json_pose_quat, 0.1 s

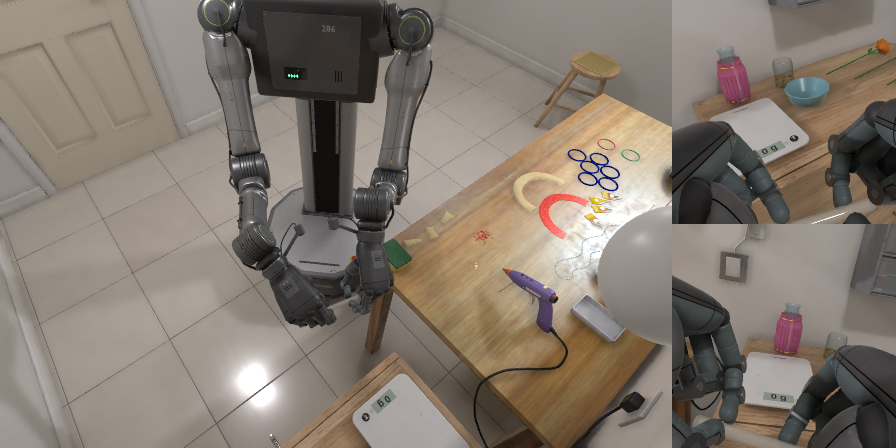R 761 123 168, -4 51 -86, 84 48 25, 0, tips 21 42 127, 22 64 129, 8 52 79, -12 48 71, -25 48 64. L 732 166 175, 24 -37 -90, -84 -55 0, 1, tips 21 -41 129, 22 -66 130, 8 -54 75, -12 -51 67, -26 -50 61. Camera 1171 182 1052, -61 -7 -79, -12 99 0
{"right": {"position": [0.761, 0.123, 0.168], "rotation": [0.145, -0.457, -0.849, -0.223], "gripper": 0.000, "thumb": [0.021, 0.042, 0.127], "index": [0.022, 0.064, 0.129], "middle": [0.008, 0.052, 0.079], "ring": [-0.012, 0.048, 0.071], "little": [-0.025, 0.048, 0.064]}, "left": {"position": [0.732, 0.166, 0.175], "rotation": [0.107, 0.858, -0.463, 0.196], "gripper": 0.001, "thumb": [0.021, -0.041, 0.129], "index": [0.022, -0.066, 0.130], "middle": [0.008, -0.054, 0.075], "ring": [-0.012, -0.051, 0.067], "little": [-0.026, -0.050, 0.061]}}

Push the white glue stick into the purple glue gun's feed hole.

{"right": {"rotation": [0.146, -0.456, -0.849, -0.223], "thumb": [0.024, 0.064, 0.115], "index": [0.027, 0.044, 0.115], "middle": [0.008, 0.052, 0.076], "ring": [-0.012, 0.049, 0.069], "little": [-0.025, 0.048, 0.062]}, "left": {"position": [0.723, 0.178, 0.188], "gripper": 0.004, "thumb": [0.021, -0.038, 0.129], "index": [0.021, -0.069, 0.130], "middle": [0.008, -0.053, 0.075], "little": [-0.026, -0.049, 0.061]}}
